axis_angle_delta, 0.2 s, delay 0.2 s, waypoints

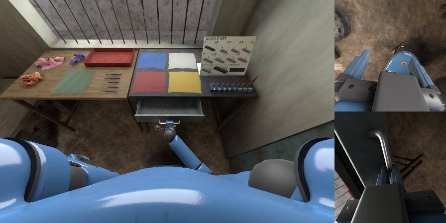R 484 -16 753, 71 0 -70, -70 0 -71, 12. L 181 550 774, -1 0 -100, 71 -71 0, 94. Base. Head 0 58. Camera 102 1 1547, 53 0 -85, 0 -100 0

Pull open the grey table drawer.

right position: -2.6 -0.1 0.1; rotation: -0.05 1.00 0.08 0.3; gripper: 0.0
left position: -0.1 0.0 0.1; rotation: 0.21 -0.98 -0.01 0.1
base: 0.0 0.0 0.0
head: -0.3 0.0
